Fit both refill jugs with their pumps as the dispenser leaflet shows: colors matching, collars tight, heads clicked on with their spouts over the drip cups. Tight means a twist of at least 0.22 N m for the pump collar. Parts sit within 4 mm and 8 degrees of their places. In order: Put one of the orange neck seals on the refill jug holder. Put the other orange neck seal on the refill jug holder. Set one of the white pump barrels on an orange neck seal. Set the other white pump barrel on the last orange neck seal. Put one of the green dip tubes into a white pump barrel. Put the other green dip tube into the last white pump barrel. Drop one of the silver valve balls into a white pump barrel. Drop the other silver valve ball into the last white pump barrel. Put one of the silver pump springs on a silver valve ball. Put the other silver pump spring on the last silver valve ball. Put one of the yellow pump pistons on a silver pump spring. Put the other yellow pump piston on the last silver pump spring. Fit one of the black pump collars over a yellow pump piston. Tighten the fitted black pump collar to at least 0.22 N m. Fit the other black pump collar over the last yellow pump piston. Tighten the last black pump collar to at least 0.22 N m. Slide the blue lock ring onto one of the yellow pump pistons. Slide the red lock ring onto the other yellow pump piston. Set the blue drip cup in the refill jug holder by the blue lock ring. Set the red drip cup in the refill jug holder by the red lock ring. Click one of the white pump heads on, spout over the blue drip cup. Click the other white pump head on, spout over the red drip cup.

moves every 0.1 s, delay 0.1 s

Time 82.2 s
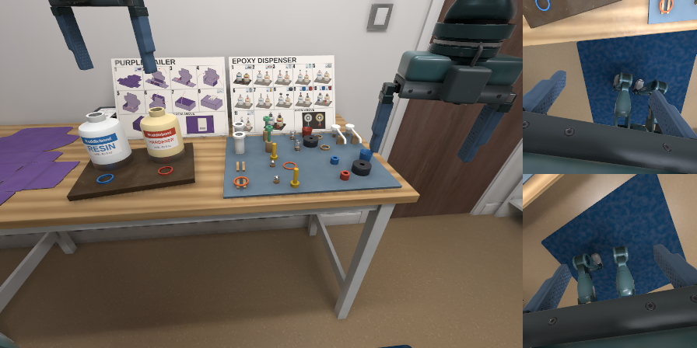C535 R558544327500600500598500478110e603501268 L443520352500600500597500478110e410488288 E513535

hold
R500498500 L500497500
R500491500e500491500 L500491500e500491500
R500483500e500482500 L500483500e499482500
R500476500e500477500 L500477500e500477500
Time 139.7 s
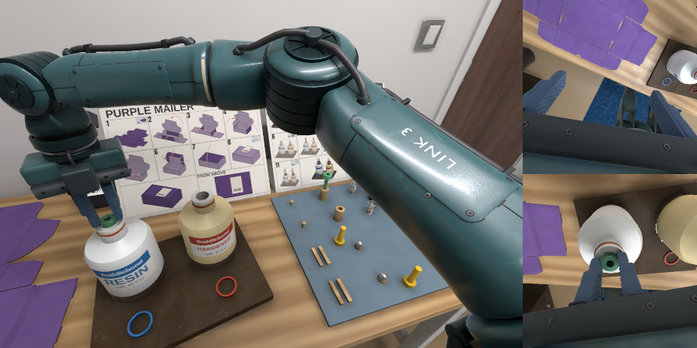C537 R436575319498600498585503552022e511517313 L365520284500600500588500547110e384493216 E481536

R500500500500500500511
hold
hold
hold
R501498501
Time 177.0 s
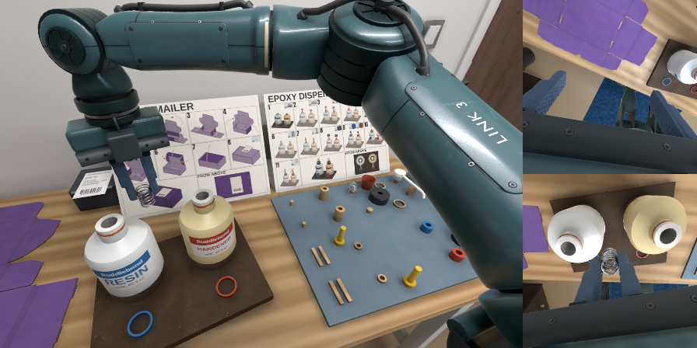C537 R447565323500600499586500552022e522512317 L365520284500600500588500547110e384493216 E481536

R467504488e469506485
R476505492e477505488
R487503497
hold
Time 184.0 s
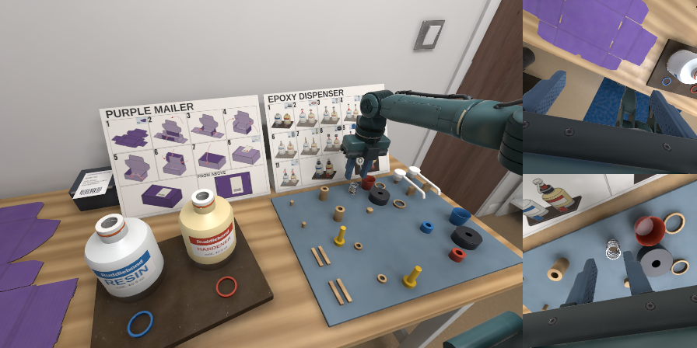C537 R570606388500600501599500510036e593537318 L365520284500600500588500547110e384493216 E481536

R502510500500511500500
R502516500500506500500
R501518500
R500516500
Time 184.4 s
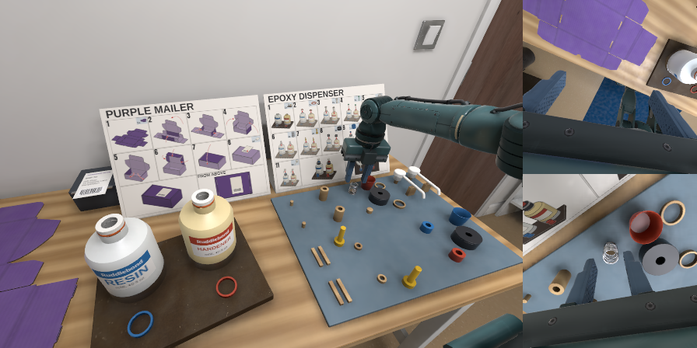C537 R571611388501600501600499493036e593539319 L365520284500600500588500547110e384493216 E481536

R500510500
R500505500
hold
hold
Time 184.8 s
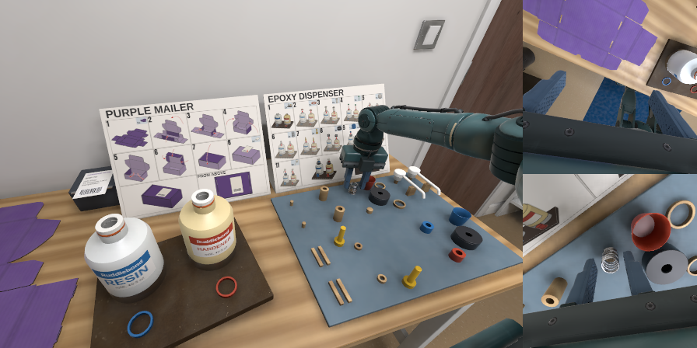C537 R571615388501600501600499493036e592541319 L365520284500600500588500547110e384493216 E481536

R500500500500500500480
hold
hold
hold
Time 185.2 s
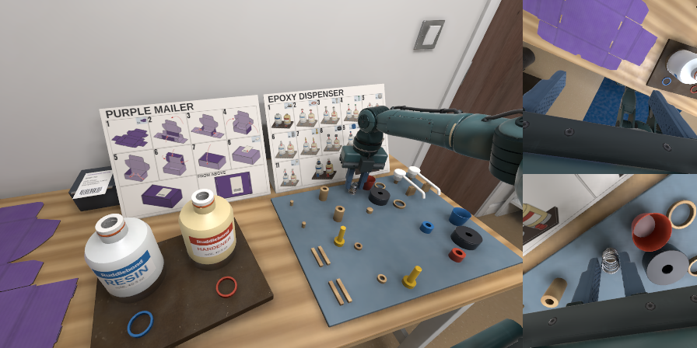C537 R571615388501600501600499493022e592541319 L365520284500600500588500547110e384493216 E481536

hold
hold
R500486500500500500490
R498472499
R490463494500498500500e505480495
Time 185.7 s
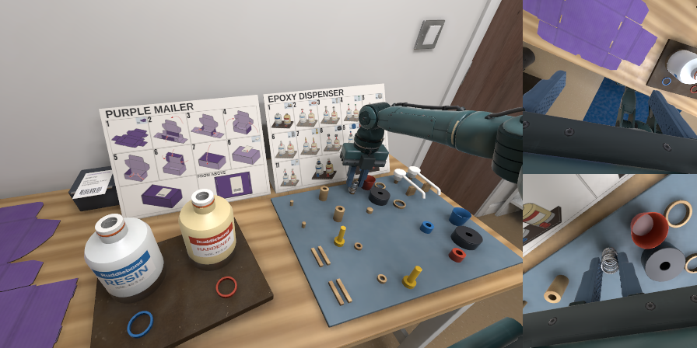C537 R570609388500600501600500493022e593539318 L365520284500600500588500547110e384493216 E481536

R480462488500496500500
R468467483500494500500
R460475478499493500500
R456480476499492499500
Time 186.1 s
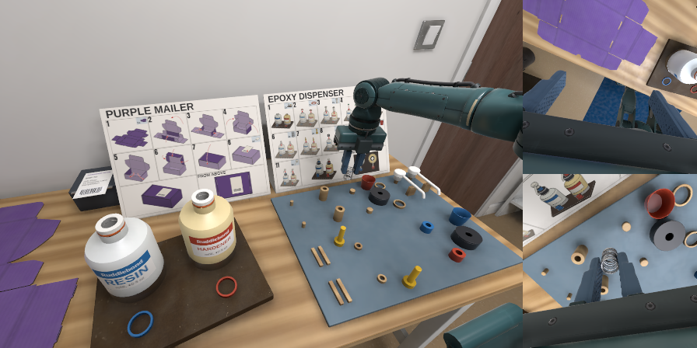C537 R560596383500600501600500500022e595532317 L365520284500600500588500547110e384493217 E481536

R455480475499492500500
R454480475499492500500e489487504
R454481476499492500500e486486505
R455482476500493500500e484487506
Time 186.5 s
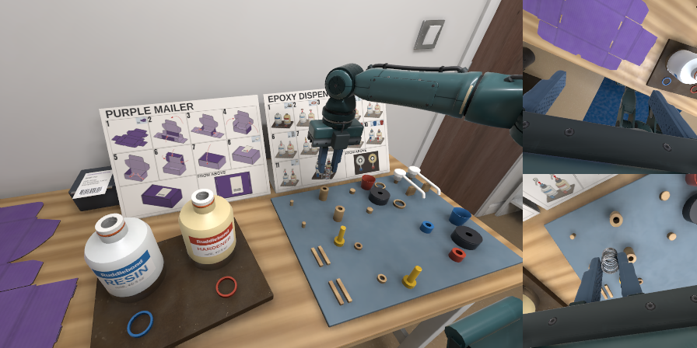C537 R540588372501600501599499512022e592528318 L365520284500600500588500547110e384493217 E481536

R455482475499493501500e483488506
R455481475499492501500
R455481476500492500500
R455481476500492500500
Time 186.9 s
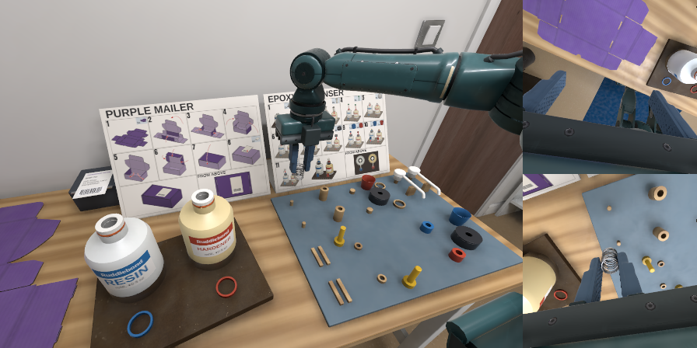C537 R520579361500600500597500524022e584522320 L365520284500600500588500547110e384493216 E481536

R454481476499492500500e470486506
R454482475499493500500e468485505
R454483475500493500500e467487504
R454485475500492501500e465489503
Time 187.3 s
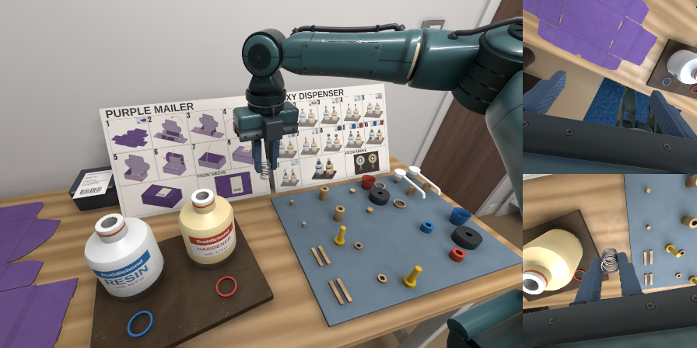C537 R497570349501600500593499536022e567515324 L365520284500600500588500547110e384493216 E481536

R454487476499492501500e463491502
R457491477499494500500e463494501
R461497479500496500500e466496499
R468501483
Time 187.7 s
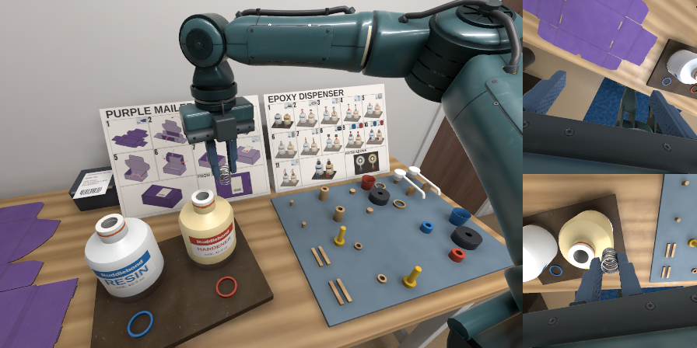C537 R478566339501600500590500544022e551512324 L365520284500600500588500547110e384493216 E481536

R476502487
R487502493
hold
hold
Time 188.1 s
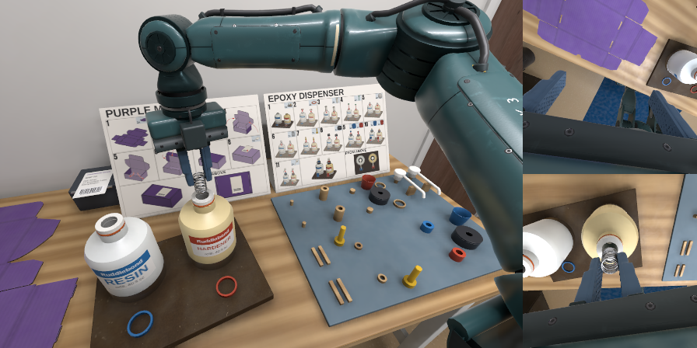C537 R472567336500600500590500545022e546512323 L365520284500600500588500547110e384493217 E481536

hold
hold
R500502501499500500500
R500504502497500499500
R500505502
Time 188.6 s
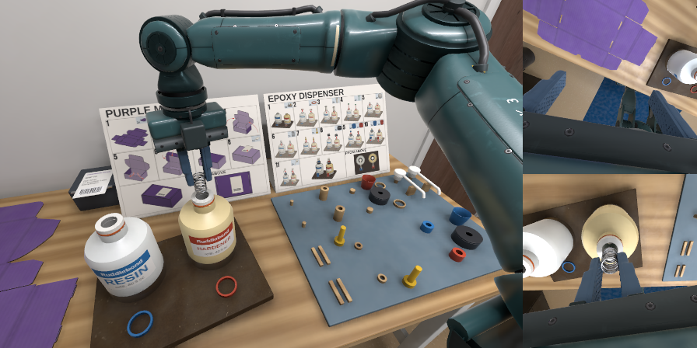C537 R472567336500600499590501545022e545513324 L365520284500600500588500547110e384493217 E481536

R500505501
R500505500
R500505500
R500505500
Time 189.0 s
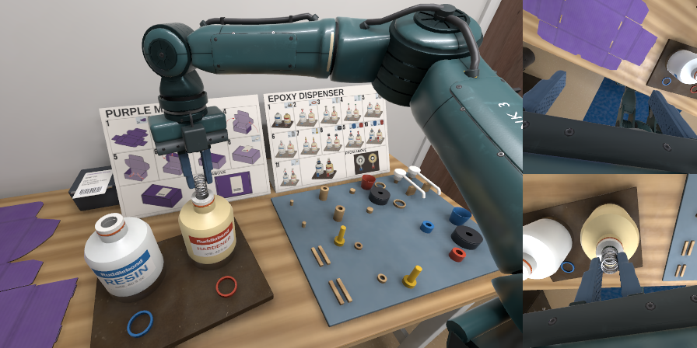C537 R472569336501600497589501545022e545514324 L365520284500600500588500547110e384493217 E481536

R500504500
R500504500
R500500500
hold
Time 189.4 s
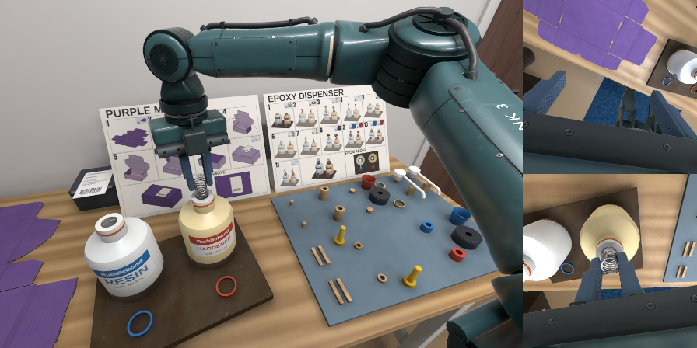C537 R472570336501600498590501545022e545514324 L365520284500600500588500547110e384493217 E481536

hold
hold
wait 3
R500499499
R500498499499500500500
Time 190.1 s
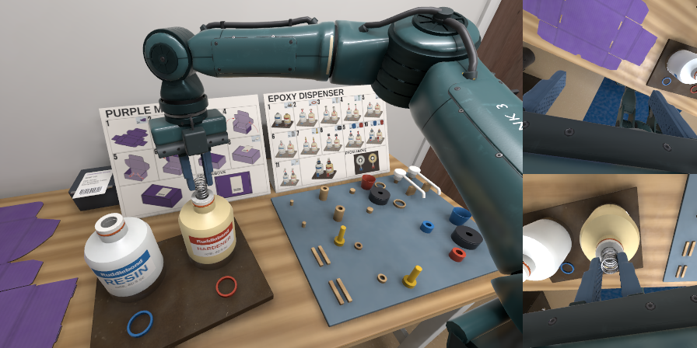C537 R472570336501600497589500545022e545514324 L365520284500600500588500547110e384493217 E481536

R500499499
R500503500
R500505500
R500504500
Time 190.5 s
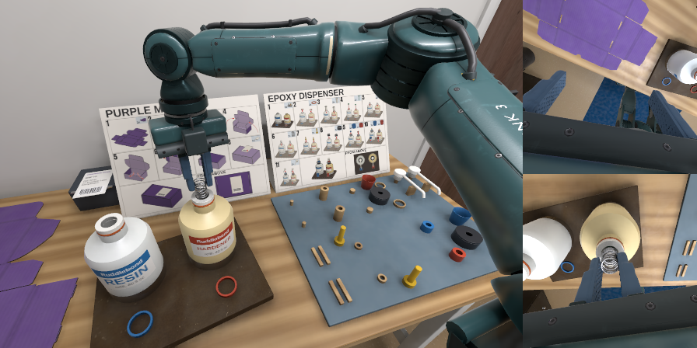C537 R472571336501600496589501545022e545515324 L365520284500600500588500547110e384493217 E481536

R500503500
R500503500
R500504500
R500505500
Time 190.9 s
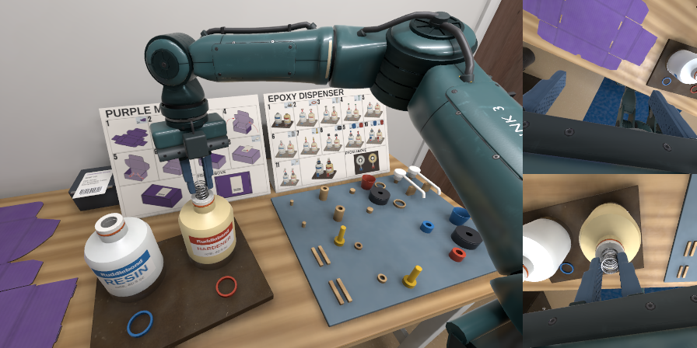C537 R472572336501600496589501545022e545515325 L365520284500600500588500547110e384493217 E481536

R500505500
R500505500
R500505500
R500504500
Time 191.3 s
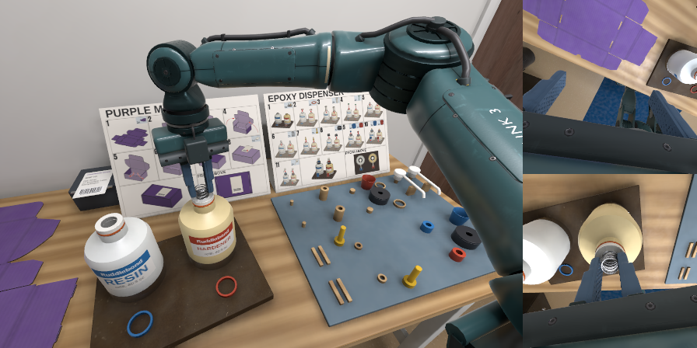C537 R472574336501600496589501545022e545516325 L365520284500600500588500547110e384493217 E481536

R500502500
hold
hold
R500500500500500500511
hold
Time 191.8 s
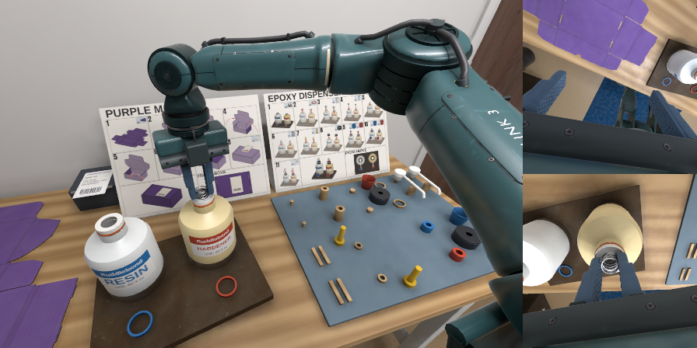C537 R472575336501600496589501545022e545517325 L365520284500600500588500547110e384493217 E481536

hold
hold
R502497500
R506489500
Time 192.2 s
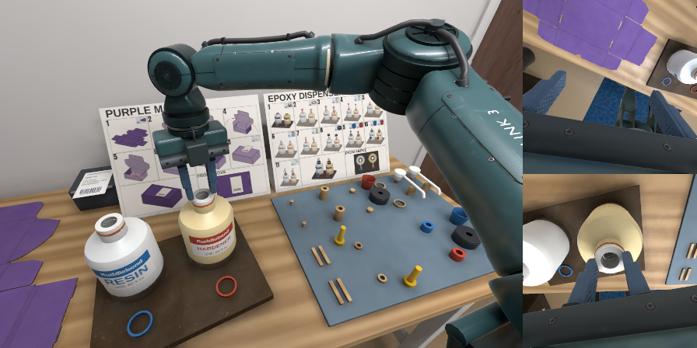C537 R472575336501600496590501545033e545517325 L365520284500600500588500547110e384493217 E481536

R514484501500501500500
R529490503500503500500
R542499503500504500497e540498499
R548507504501504500500e546500497
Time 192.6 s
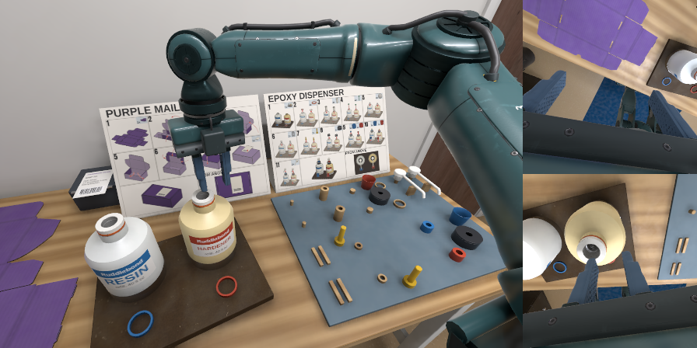C537 R484571337500600496591501541033e557515325 L365520284500600500588500547110e384493217 E481536

R549511504501504499500e546504495
R548516503501504499500e545508493
R547519503500504500500e544511491
R546520504500504500500
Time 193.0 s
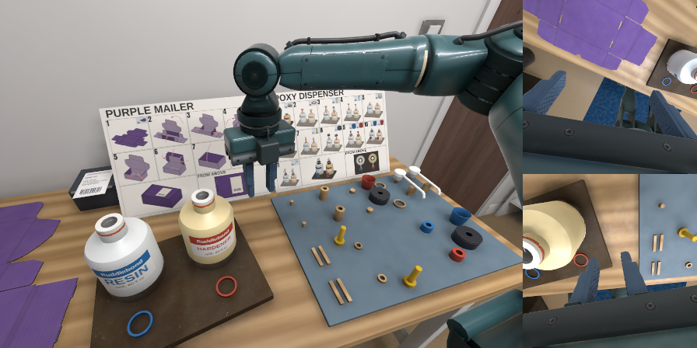C537 R502576338501600498593500536030e572517323 L365520284500600500588500547110e384493216 E481536

R546521504501504500496
R546522503501504499500
R546522504501504499500
R545522504501504500500
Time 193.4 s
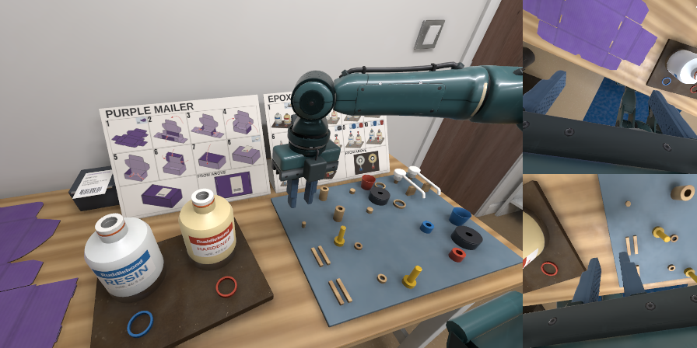C537 R522586340500600499595500531026e591523317 L365520284500600500588500547110e384493216 E481536

R543523503500504500500e533514478
R539522503500503500500
R534519503501503500500
R527515502
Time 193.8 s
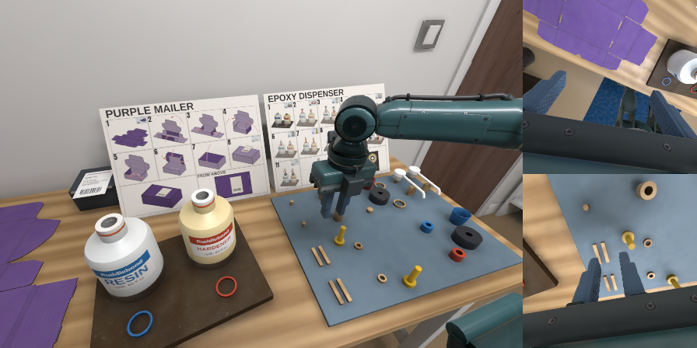C537 R541595341500600500597500526026e605530308 L365520284500600500588500547110e384493217 E481536

R520511501
R510506501
hold
hold
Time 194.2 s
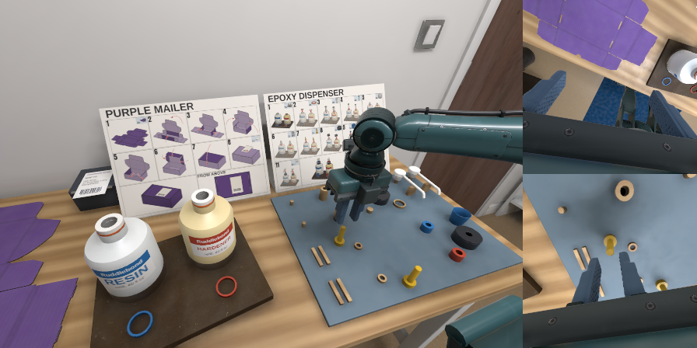C537 R547599341500600500597500525026e611534303 L365520284500600500588500547110e384493216 E481536

hold
R500508500
R500517500500500499500
R500522501
R500522500
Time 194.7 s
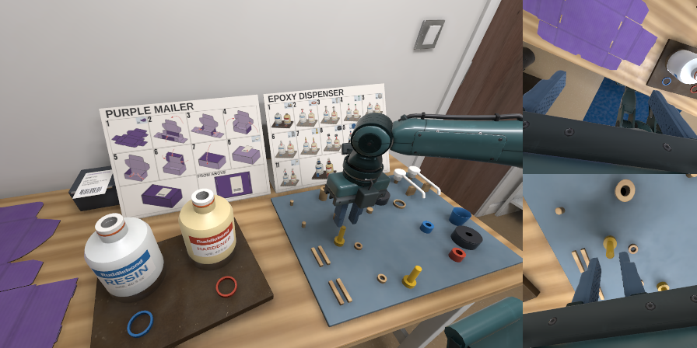C537 R548603341501600500597499525026e610535304 L365520284500600500588500547110e384493217 E481536

R500518500
R500513500
R500508500
R500504500
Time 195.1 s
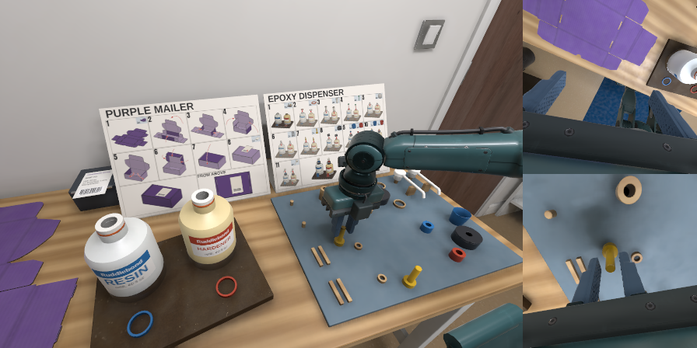C537 R548611342501600500597499525026e609537305 L365520284500600500588500547110e384493216 E481536

R500502500
hold
hold
R500500500500500500482
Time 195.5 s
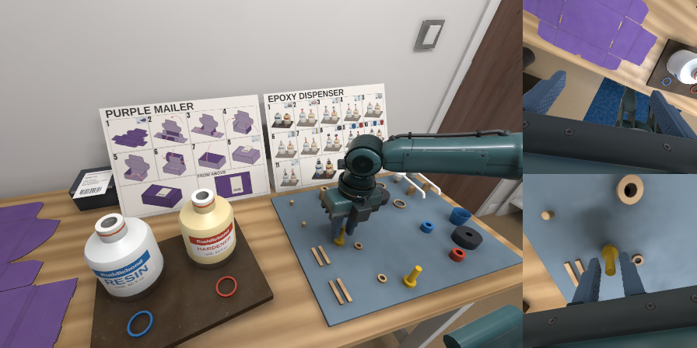C537 R548612342501600500597499525026e609537305 L365520284500600500588500547110e384493216 E481536

hold
hold
hold
hold
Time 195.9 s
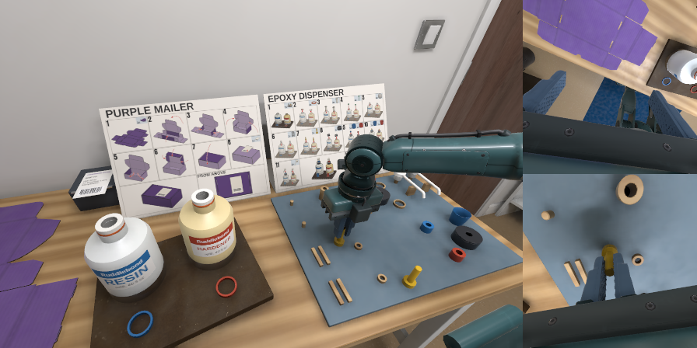C537 R548612342501600500597499525011e609537305 L365520284500600500588500547110e384493216 E481536

R500500500500500500496
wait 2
R496488498500499500500e501493499
R490476494e498490501
R477472488500498500500e492489507
R466475482500496500500e484487514
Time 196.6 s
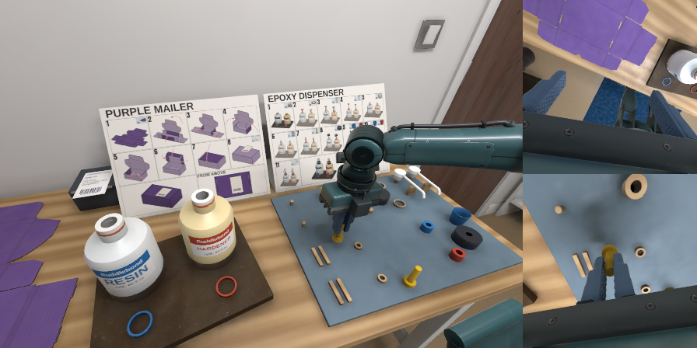C537 R544605340501600501597499526011e609535305 L365520284500600500588500547110e384493217 E481536

R459476479500496500500
R457476478499496500500
R456475480499496500500
R455475482500496501500e465480519
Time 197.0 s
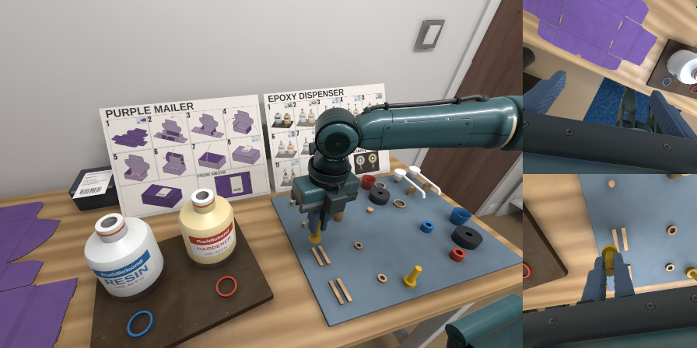C537 R526595331501600500595499532011e600529313 L365520284500600500588500547110e384493217 E481536

R454476483500496501500e460480518
R453476484499496501500e458481516
R453476486499496501500e456482513
R453476488500496501500e455483510
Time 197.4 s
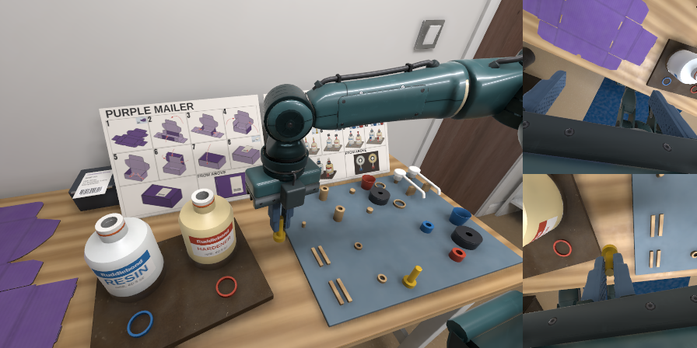C537 R503582323500600500593500538011e578518322 L365520284500600500588500547110e384493216 E481536

R452477489500495501500e453485507
R451478490500496501500e452486504
R450479492500496501500
R449480494500496501500
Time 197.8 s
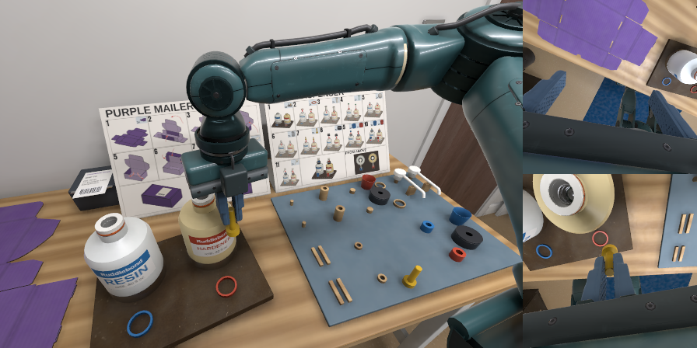C537 R482572319499600500590500544011e557512324 L365520284500600500588500547110e384493217 E481536

R449482495500496500500
R448484497500496500500
R447487499500495501500e450497489
R447489501500496501500e450500486
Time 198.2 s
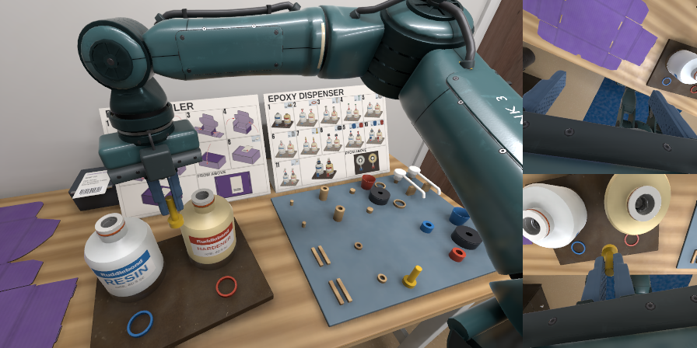C537 R462566317500600499587500549011e540511322 L365520284500600500588500547110e384493217 E481536

R450492502500497501500e453503484
R455497503500498501500e457506483
R464501504501499501500
R474502504
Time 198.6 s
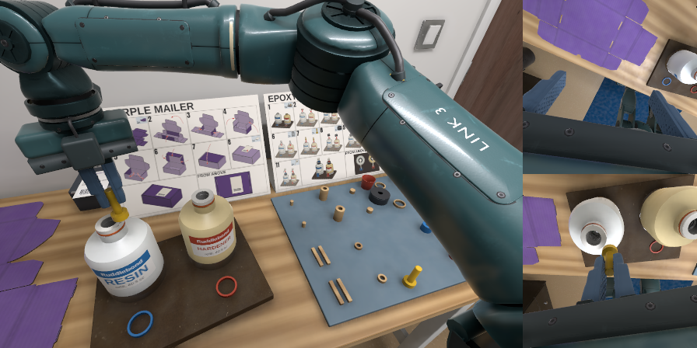C537 R441563318499600499585501552011e518512315 L365520284500600500588500547110e384493217 E481536

R486501503
hold
hold
hold
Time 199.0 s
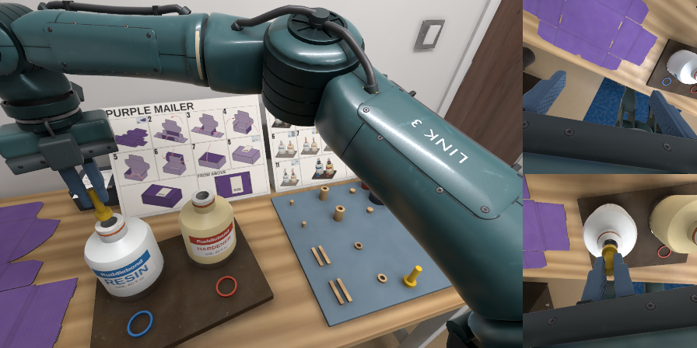C537 R436564319499600500585501552011e511514311 L365520284500600500588500547110e384493217 E481536

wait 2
R499501500
R498503501500500499500
R498505501499500498500
R499506500
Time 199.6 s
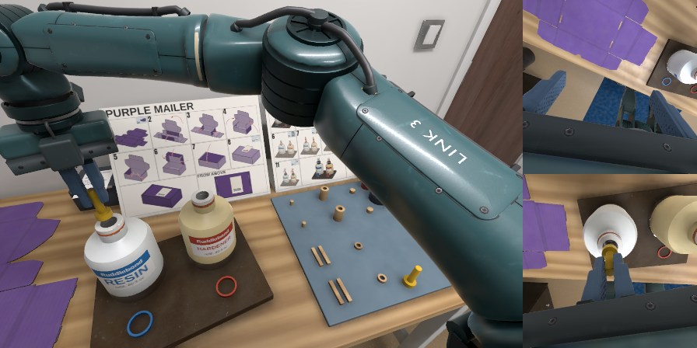C537 R435564319500600499585500552011e510515311 L365520284500600500588500547110e384493217 E481536

R500506500
R500505500
R500505500
R500504500
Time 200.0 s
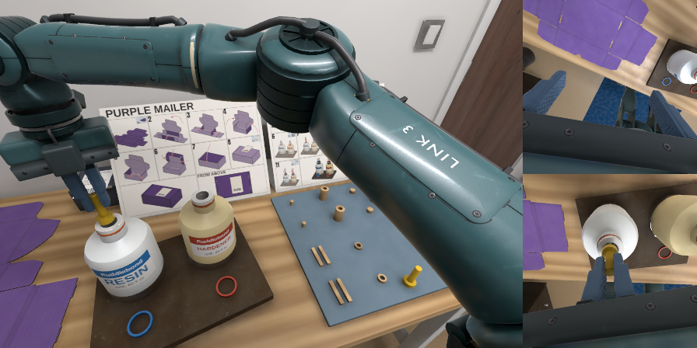C537 R435567319501600499585500552011e509516311 L365520284500600500588500547110e384493217 E481536

R500503500
R500503500
R500505500
R499507500
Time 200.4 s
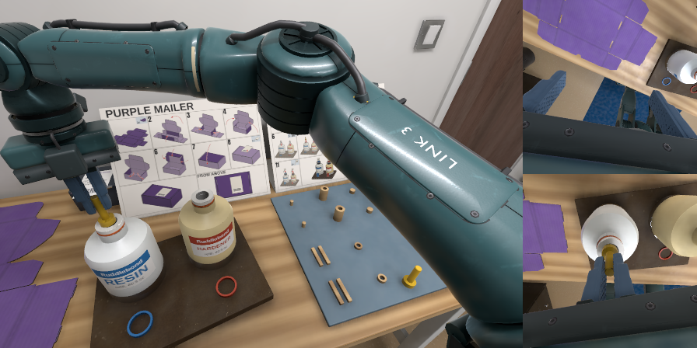C537 R435568319500600499585500552011e509517312 L365520284500600500588500547110e384493217 E481536

R499506500
R500505500
R501505500
R500505500
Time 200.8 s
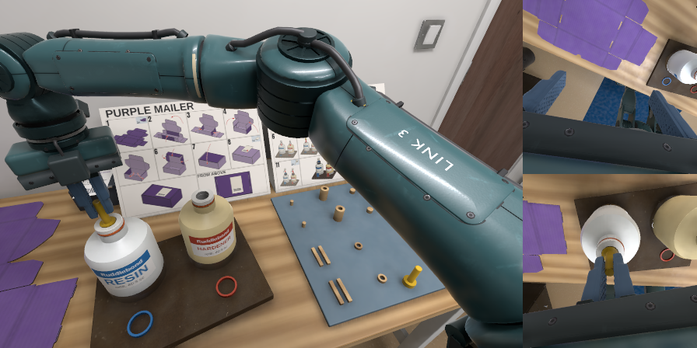C537 R435571319501600499585500552011e510518312 L365520284500600500588500547110e384493217 E481536

R500505500
hold
R500501500
hold
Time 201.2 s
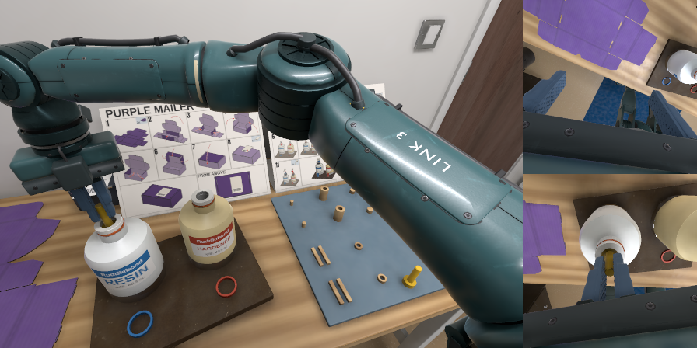C537 R435572319500600499585500552011e510518313 L365520284500600500588500547110e384493217 E481536

hold
R500502500500500500511
hold
hold
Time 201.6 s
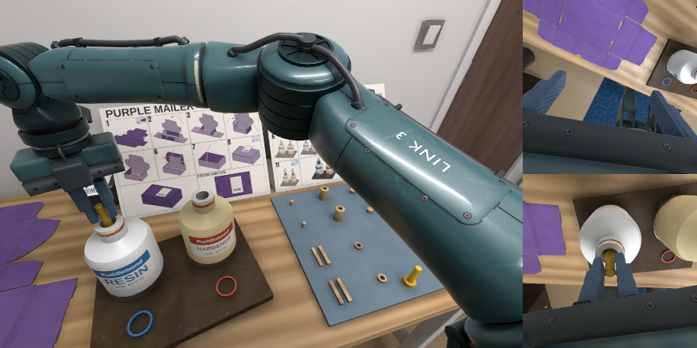C537 R435573319500600499585500552022e510519313 L365520284500600500588500547110e384493217 E481536

hold
R500495500
R500484500
R504474501e503485496
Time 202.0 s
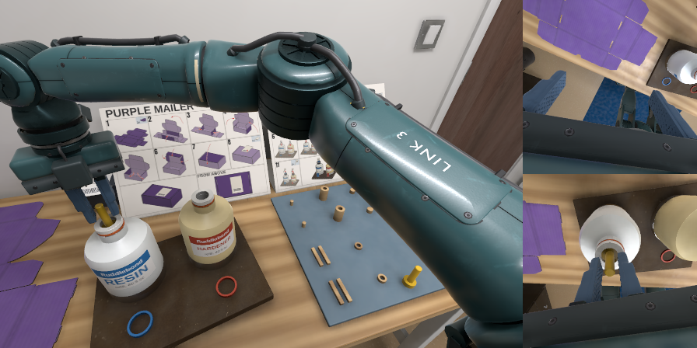C537 R435571319500600499585500552022e510518312 L365520284500600500588500547110e384493216 E481536

R517474504500501500500e516482503
R531482507500503500500e531485512
R543494509500504500500e543490519
R549502510500505500500e549494520
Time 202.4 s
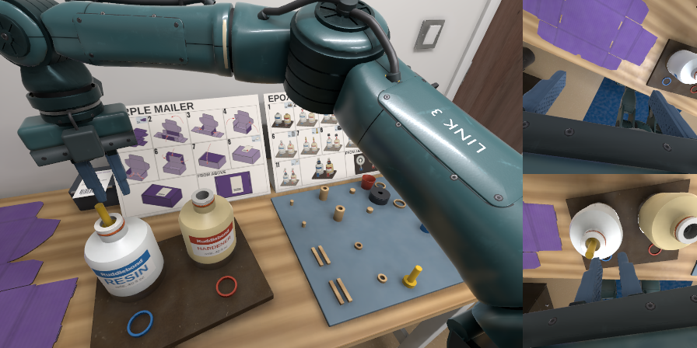C537 R447562322500600499587500549022e522511316 L365519284500600500588500547110e384493217 E481536

R551508510500505499500e551497517
R551511509500505499500
R551512507500505500500
R552514506500505500500
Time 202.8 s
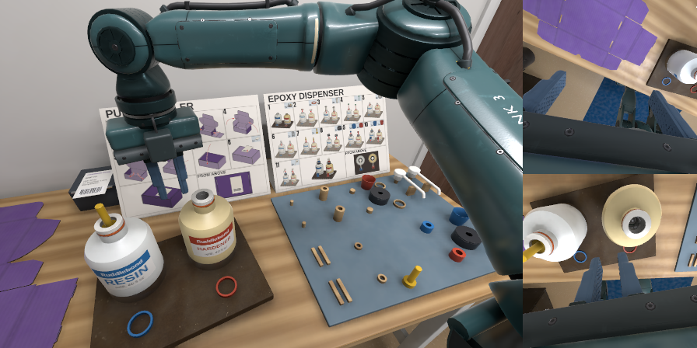C537 R470566325500600500591500542022e545511323 L365520284500600500588500547110e384493216 E481536

R551514506500504499500e549504503
R550514504500504499503e548505499
R550514503500505499500e549507496
R551515502500505499500e549511494
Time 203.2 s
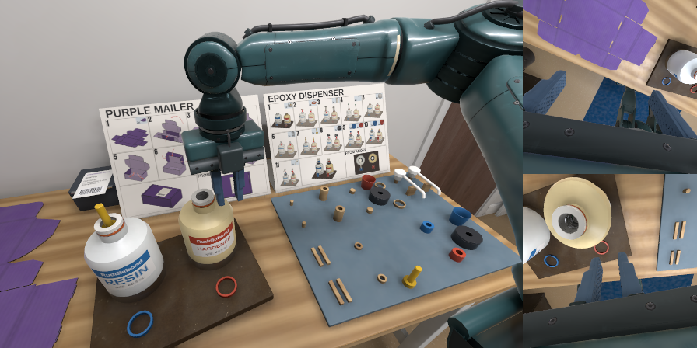C537 R492572327500600500593500536025e567513323 L365520284500600500588500547110e384493217 E481536

R551515501500505499500e549510490
R550516500499505500500
R550516499500505500500
R550516497500504499500
